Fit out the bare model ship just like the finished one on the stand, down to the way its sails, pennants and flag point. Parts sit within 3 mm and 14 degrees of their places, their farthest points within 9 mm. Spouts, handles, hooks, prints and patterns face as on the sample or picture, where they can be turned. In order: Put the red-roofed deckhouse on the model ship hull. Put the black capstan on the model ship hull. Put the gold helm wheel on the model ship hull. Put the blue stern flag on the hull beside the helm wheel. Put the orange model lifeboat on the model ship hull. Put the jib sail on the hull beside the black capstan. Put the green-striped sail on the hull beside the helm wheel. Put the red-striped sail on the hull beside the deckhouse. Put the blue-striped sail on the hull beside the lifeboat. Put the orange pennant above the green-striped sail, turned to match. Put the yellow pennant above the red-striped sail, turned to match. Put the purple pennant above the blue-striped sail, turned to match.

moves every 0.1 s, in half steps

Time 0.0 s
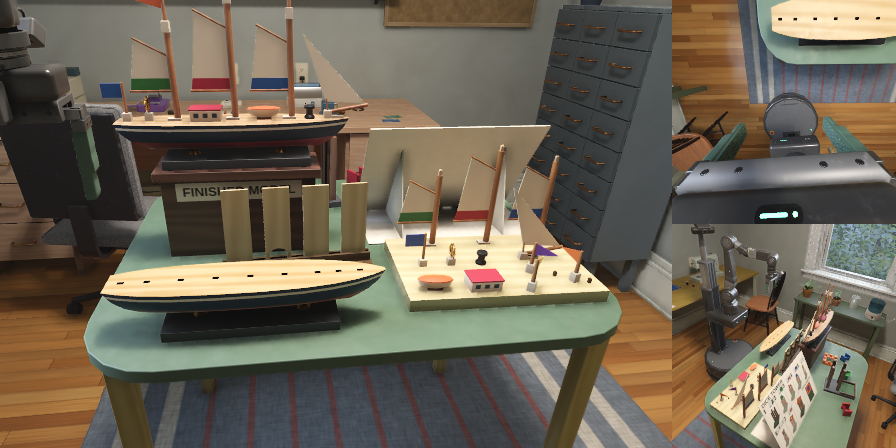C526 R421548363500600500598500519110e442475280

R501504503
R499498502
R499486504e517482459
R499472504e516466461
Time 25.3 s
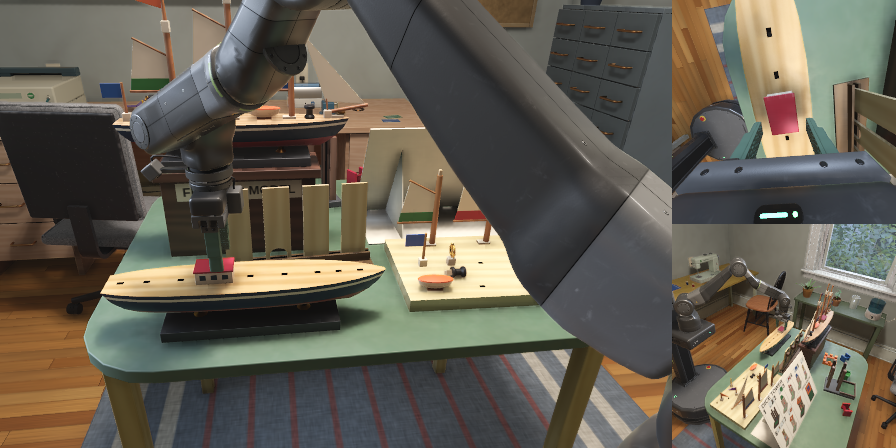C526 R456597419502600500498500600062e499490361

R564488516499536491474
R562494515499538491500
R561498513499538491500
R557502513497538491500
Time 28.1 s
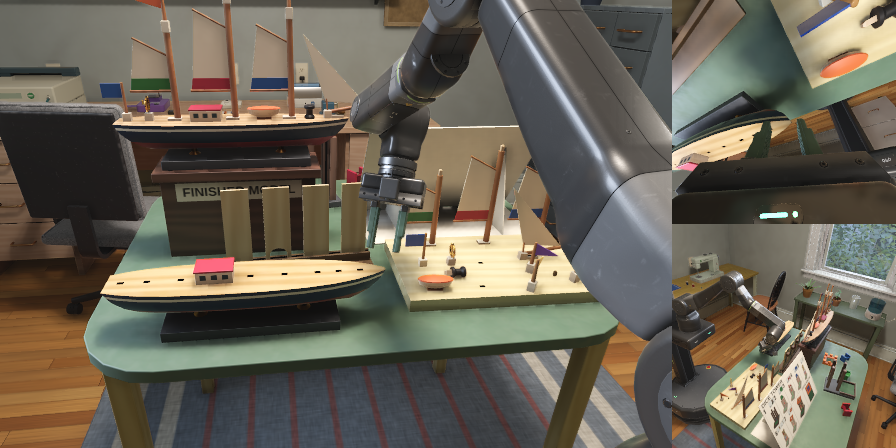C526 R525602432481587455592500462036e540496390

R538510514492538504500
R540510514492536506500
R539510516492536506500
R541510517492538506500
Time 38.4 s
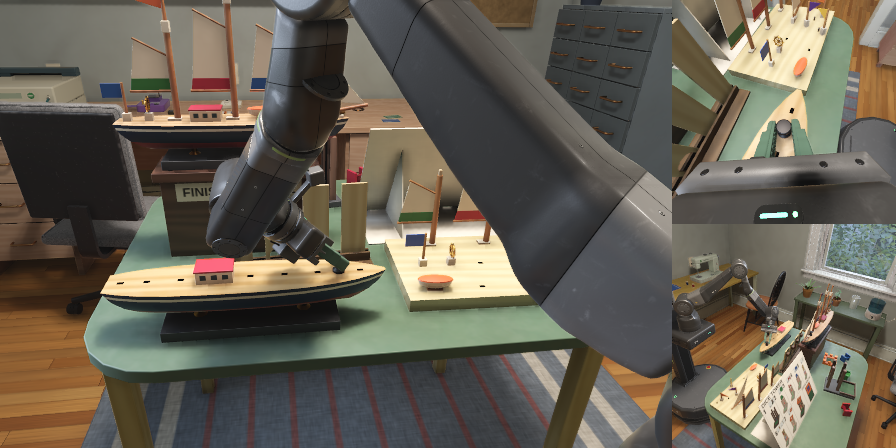C526 R505603424563570534548498412021e499493363

hold
hold
hold
hold
hold
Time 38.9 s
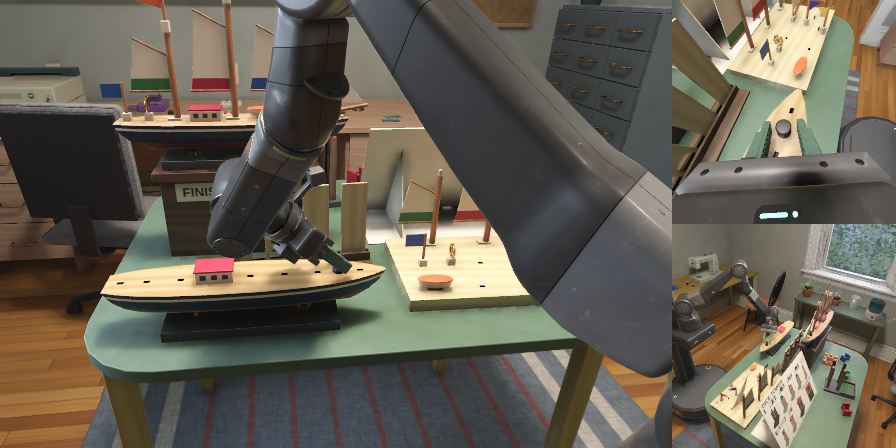C526 R505603424563570534548499412036e499493363

R488490498
R479478494
R483474495499498502500
R499478502497496503500
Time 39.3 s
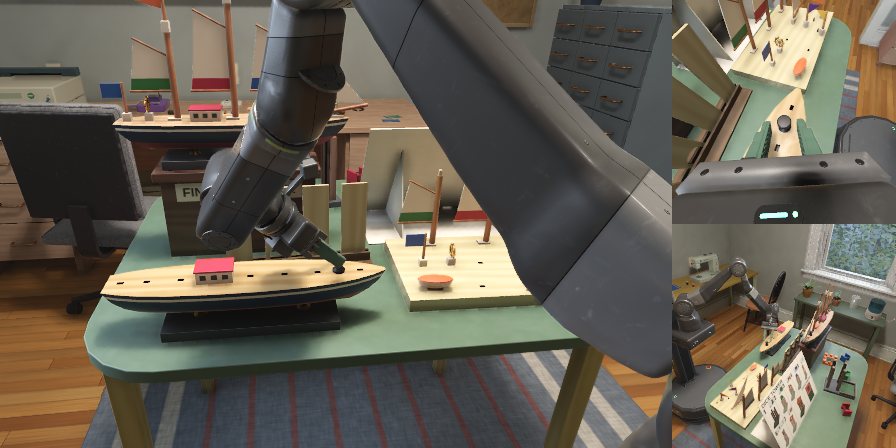C526 R502599423562570534549499413036e499490361

R524484518494488506500
R547488531493482510500
R560492537491476516500
R563496538488472517486
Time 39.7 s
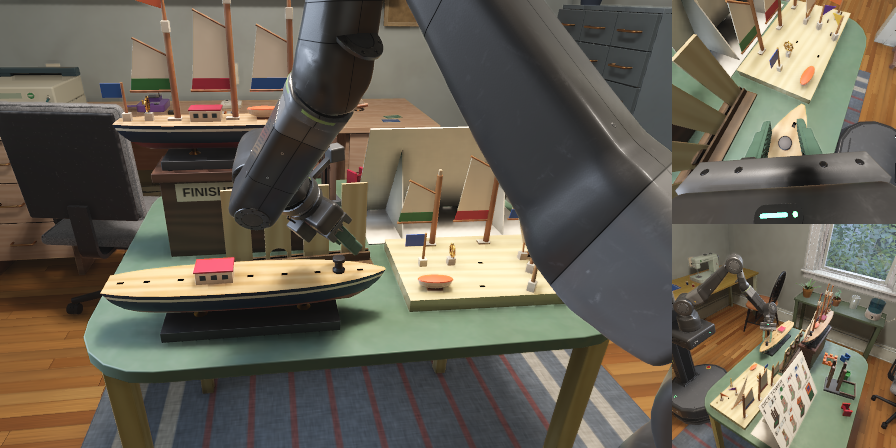C526 R510596428552577537559498420036e509483362

R562498536486470517500
R558502535485470514500
R555502534485470514500
R553502531485470514500
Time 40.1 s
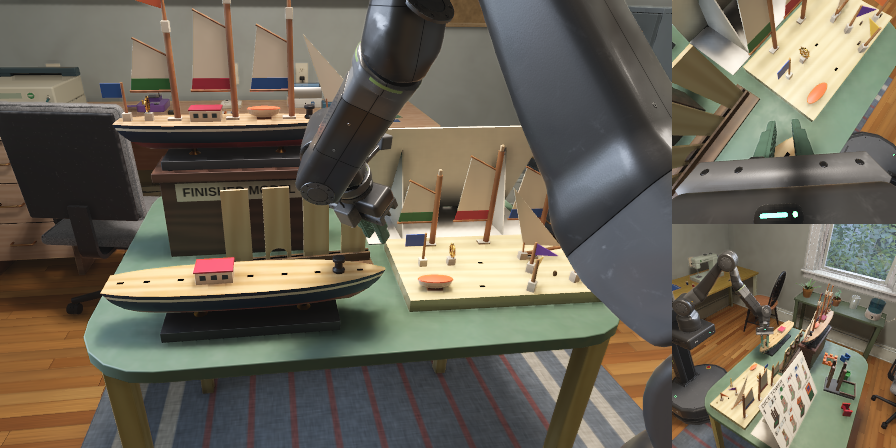C526 R523596435535586538576498435022e523476365

R553502531483470514500
R554504529482470511500
R552506529482470511500
R552506529482470509500
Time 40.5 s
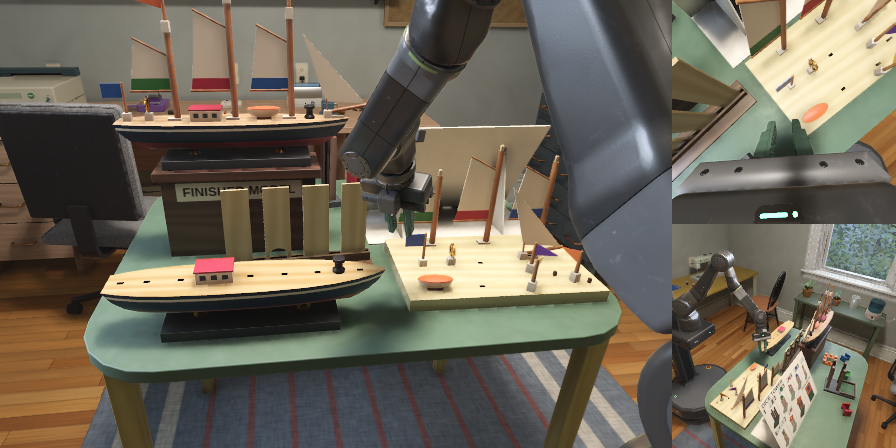C526 R534596440518593533589499454022e534474369

R552508529481468509500
R554510527479468506500
R556512530479470506500
R557514532479470506500
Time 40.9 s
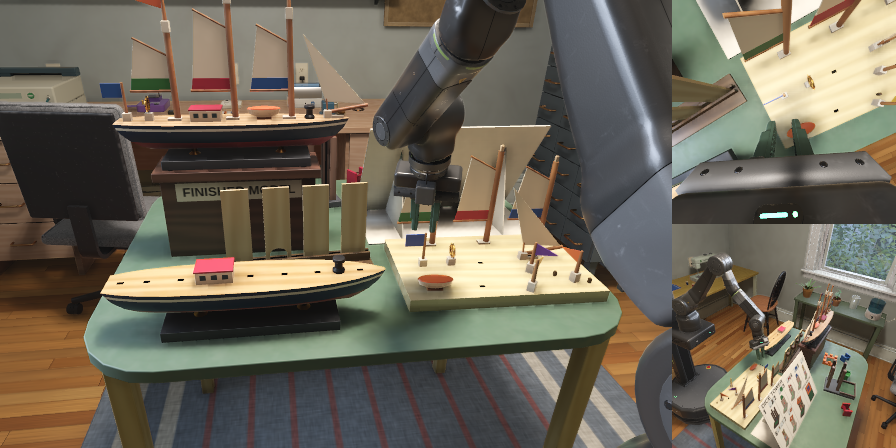C526 R546597446506597522597500475022e543476375

R556518536480470504500
R557522539480470502500
R557534540479470500500
R553542539481472500500
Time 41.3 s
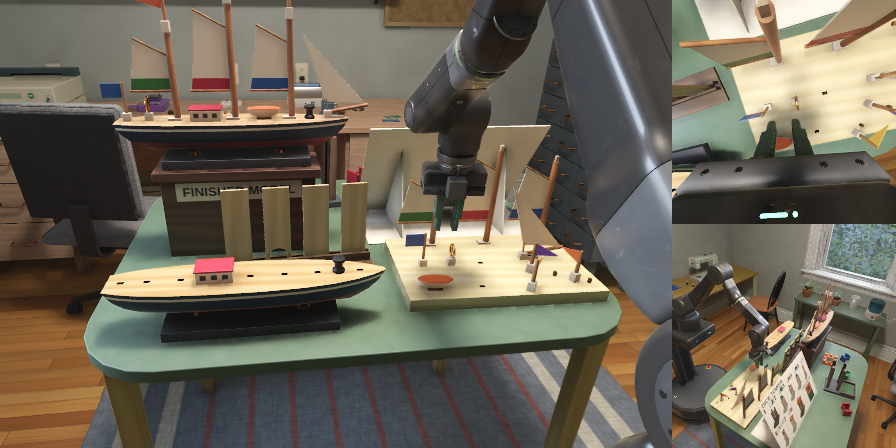C526 R558602453501600508600500497022e551485385

R535544528485480500500
R519538514492486500500
R506524508
R503510505498498499500
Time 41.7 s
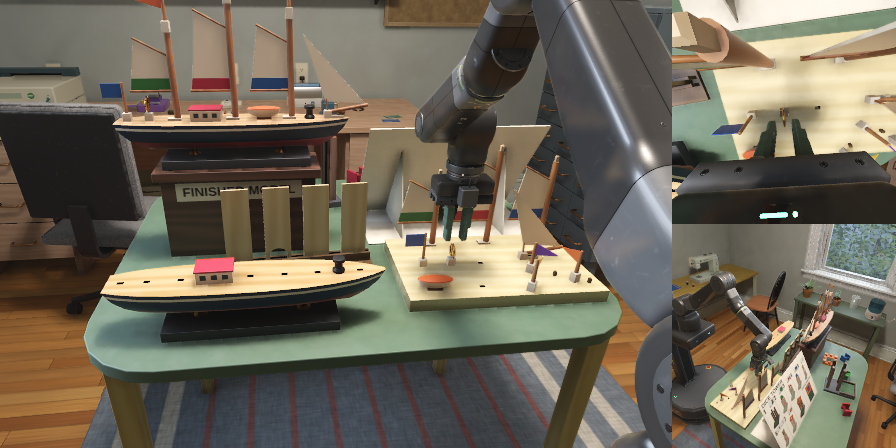C526 R563609457500600500600500508022e554493391

hold
hold
R499518504
R499534504
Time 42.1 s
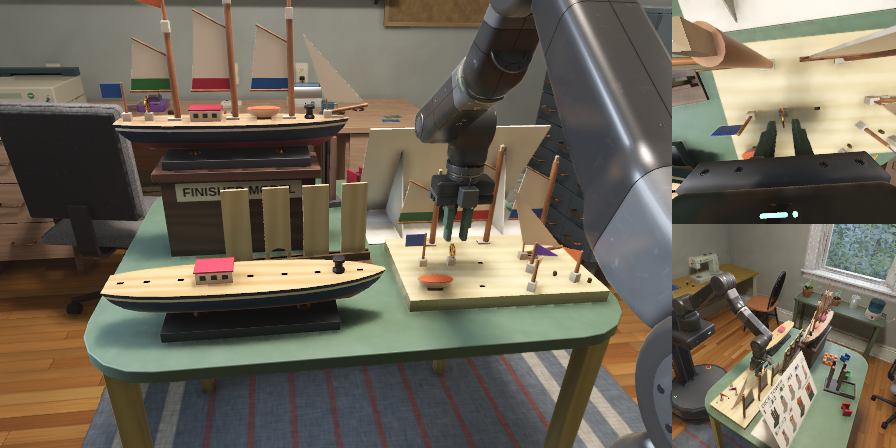C526 R563610457500600500600500508022e554494392

R498544506
R500544506
R501536504
R499526502
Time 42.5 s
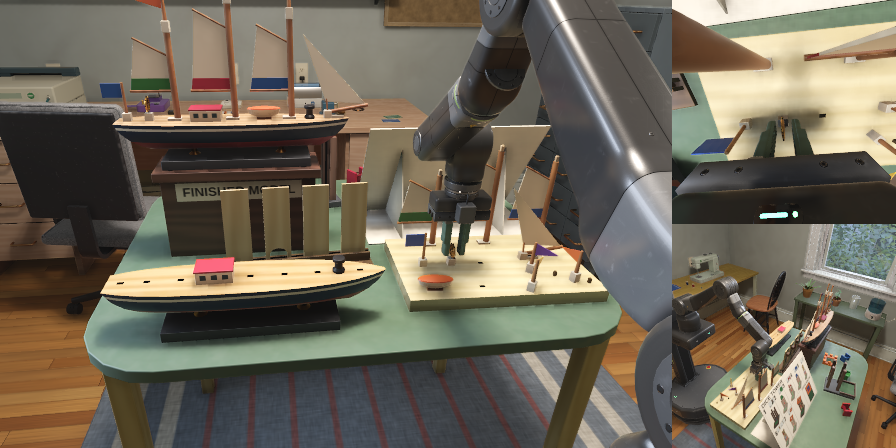C526 R563618457500600500600500508022e554499395

R499514504
hold
hold
R499504502500500500478
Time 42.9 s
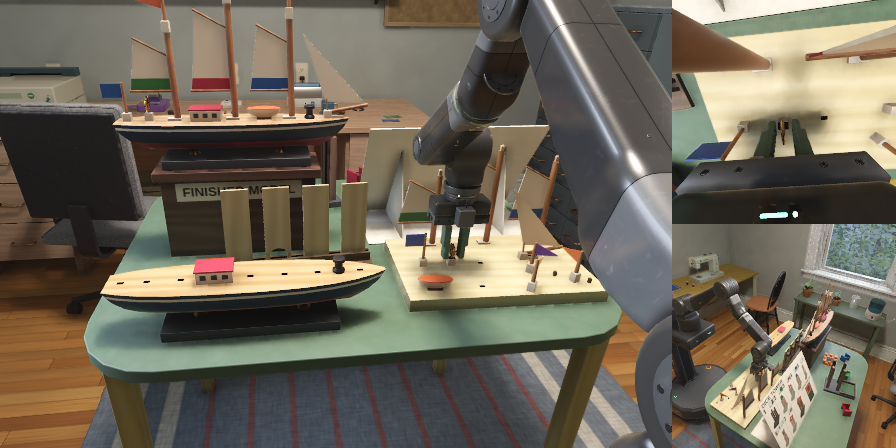C526 R563619457500600500600500508022e554500395

hold
R499504504
hold
hold
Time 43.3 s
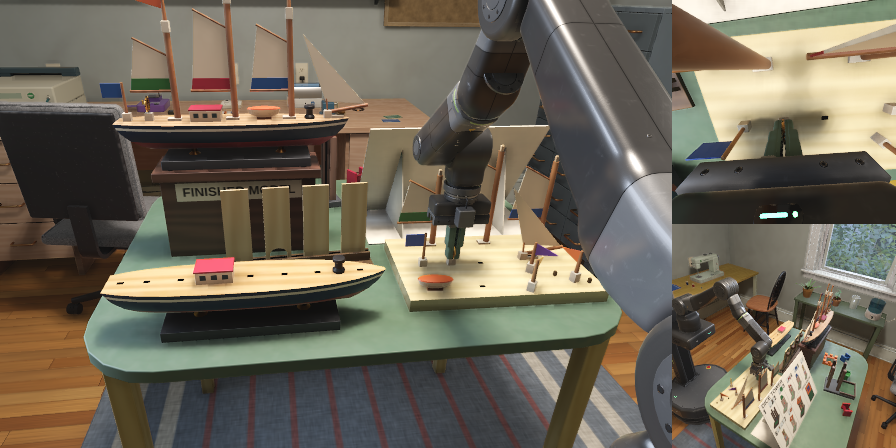C526 R563620457500600500600500508003e554500395

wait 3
R501494504
R501480504
R499462504
R497446501
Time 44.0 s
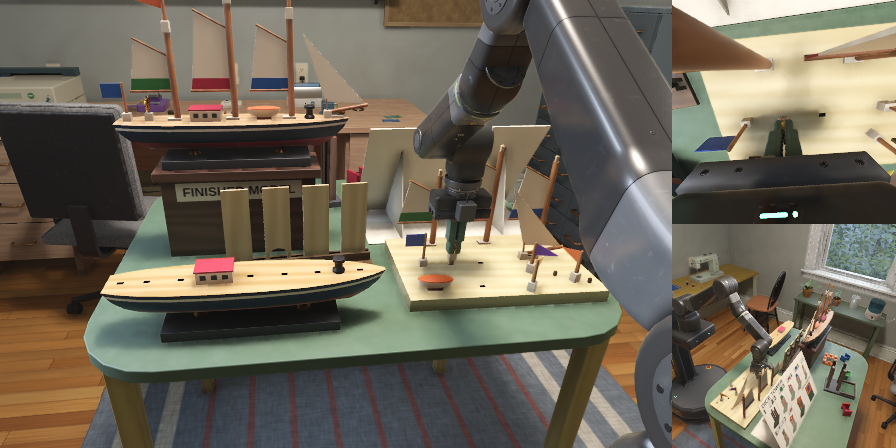C526 R563615457500600500600500508003e554497394

R485430493
R469422484
R446428471
R425442458
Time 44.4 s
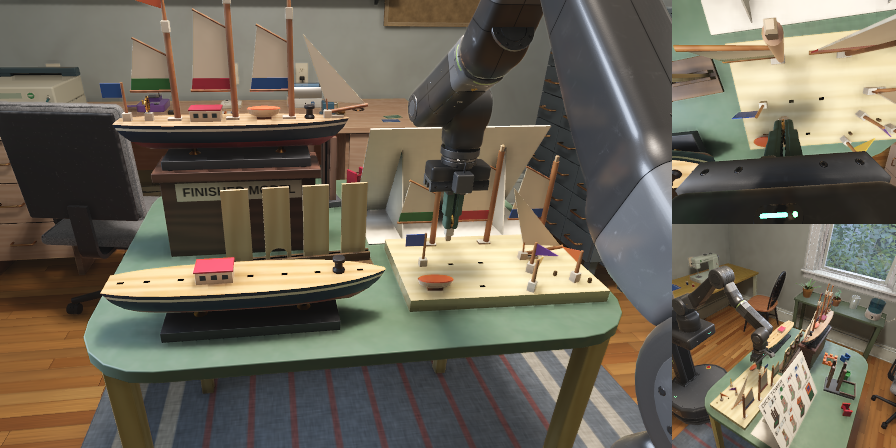C526 R557599453500600500600500508003e551485385

R412456454
R405466454
R400474459
R396480464
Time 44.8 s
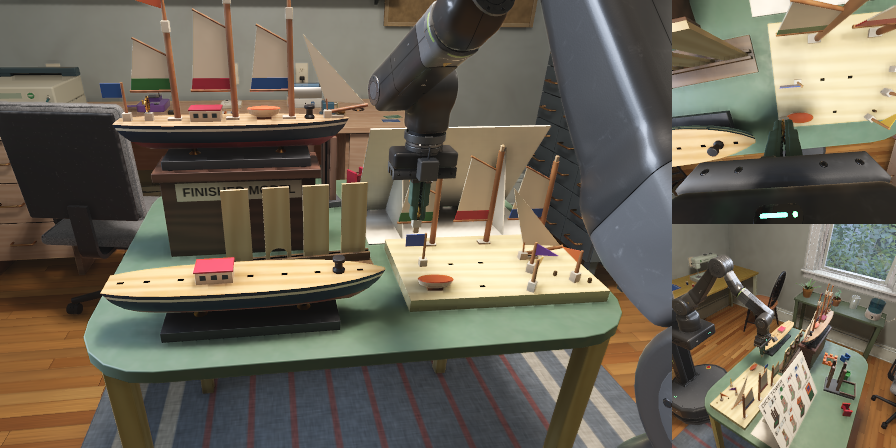C526 R537590442500600500600500508003e542477375

R394482469
R393484473
R390486477499498502500
R389488480
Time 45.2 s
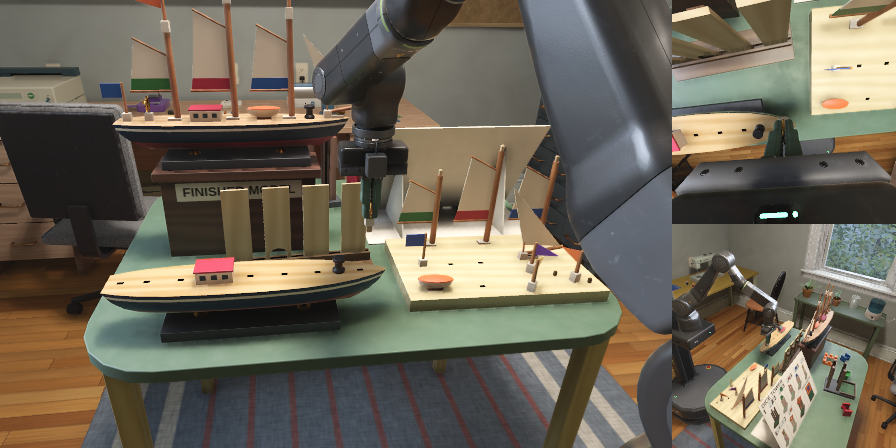C526 R514586435500600500600500509003e531475369

R388490484
R390492485
R390496485500498500500
R388498482
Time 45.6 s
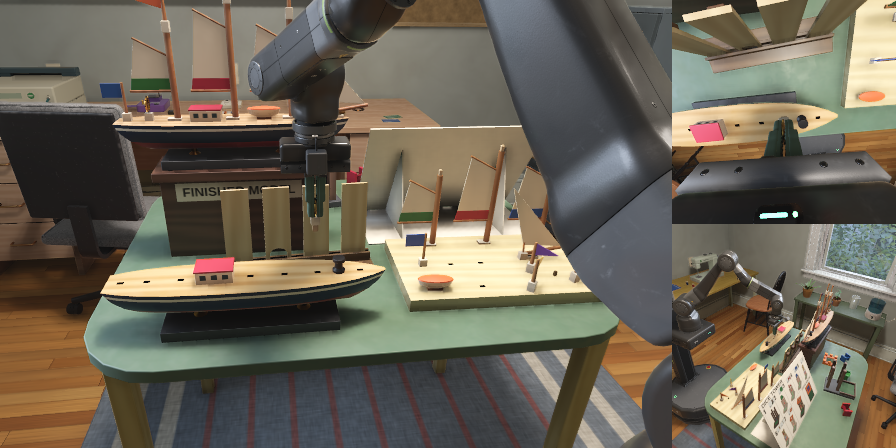C526 R491584431500600500600500509003e520477365

R388500482
R388504482
R391506481
R389508478499498502500
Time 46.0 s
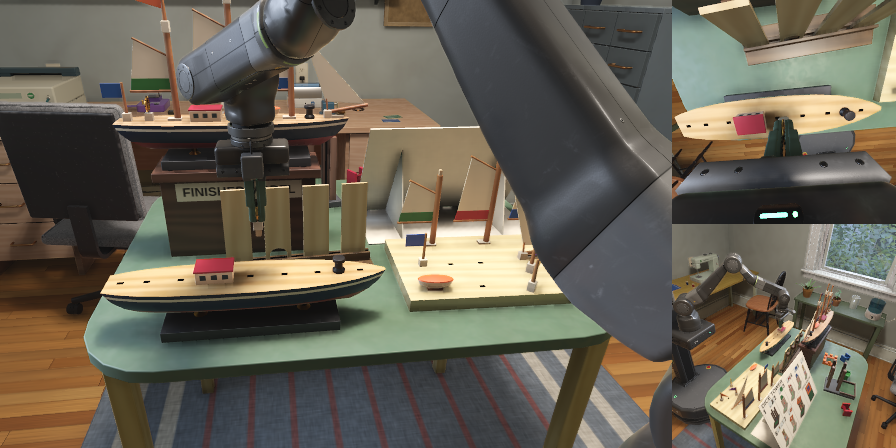C526 R467584426501600500600499510003e508483362

R390512477
R392514477
R392520477
R394524478
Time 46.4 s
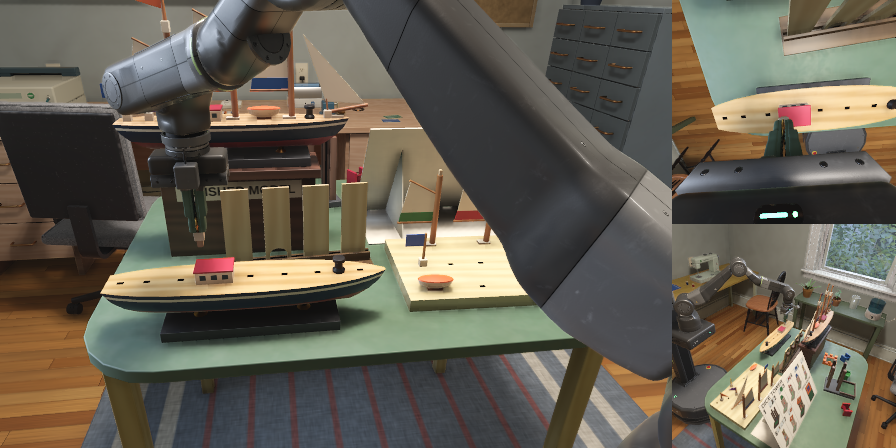C526 R443587420500600500599500511003e496493359

R400532478
R412538481
R441542488
R468538496
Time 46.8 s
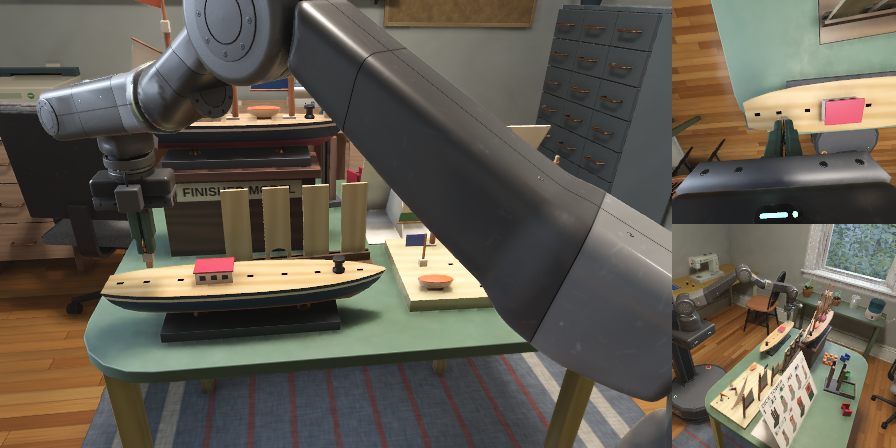C526 R425594415500600500599500511003e485505357

R487522500
R495510503
hold
hold
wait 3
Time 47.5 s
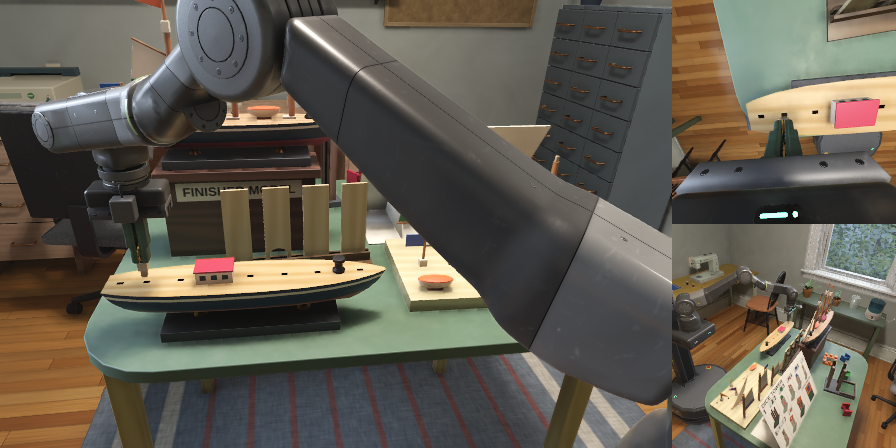C526 R424597415500600500599500511003e484508358

R501508504
R501516504
R501518504
R499514504
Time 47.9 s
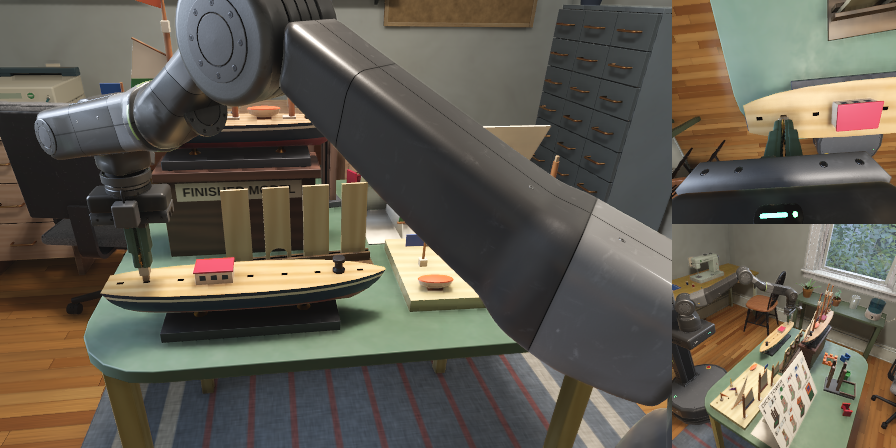C526 R424599415500600500599500511003e483508358

R499512504
R499514504
R499516504
R501520504
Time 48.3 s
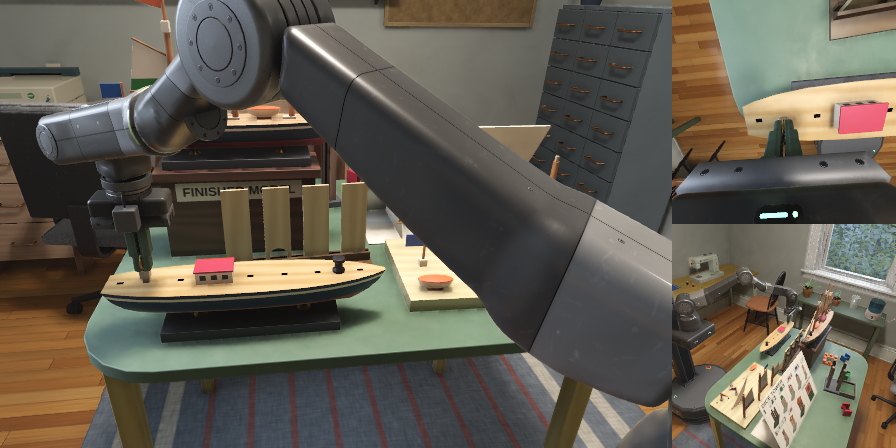C526 R424601415499600500599500511003e483509358

R501524504
R501526504
R499522504
hold
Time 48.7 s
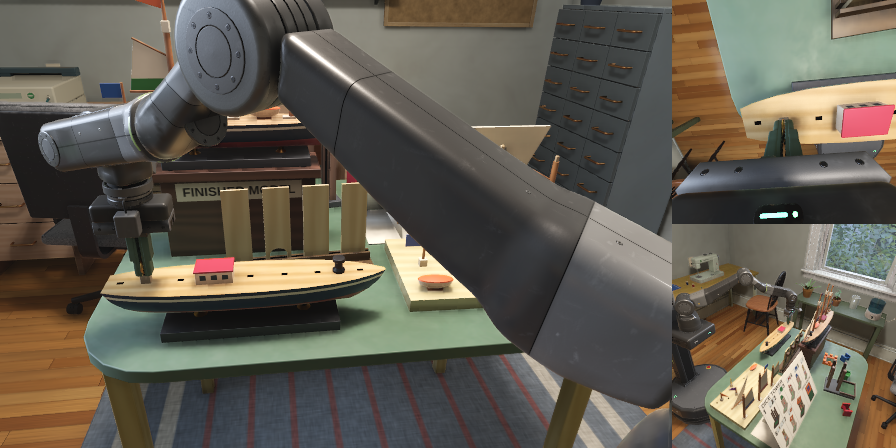C526 R424603415500600500599500511003e483511358

hold
R501508504
R501504504500500500519
R501502504
hold
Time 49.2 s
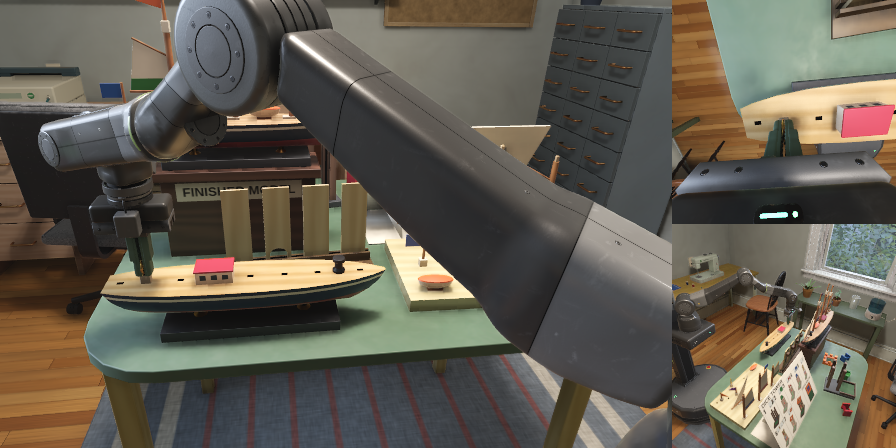C526 R424603415500600500599500511003e483511358

hold
hold
hold
hold
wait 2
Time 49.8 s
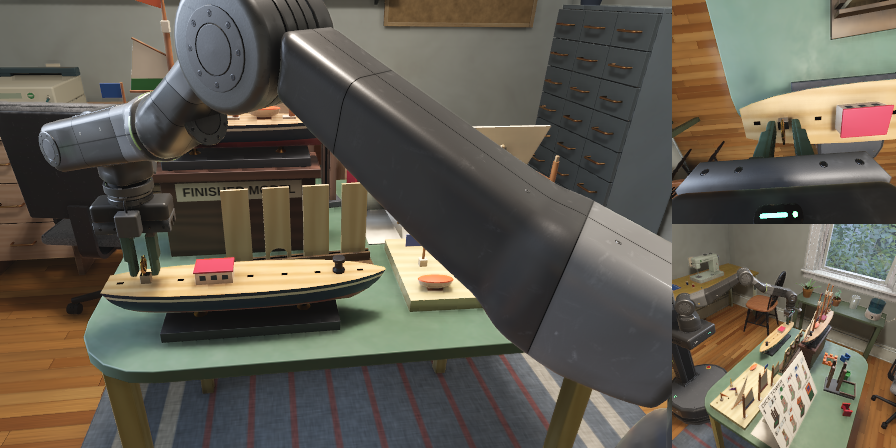C526 R424603415500600500599500511022e483510358

hold
R497500503
hold
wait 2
R499482504
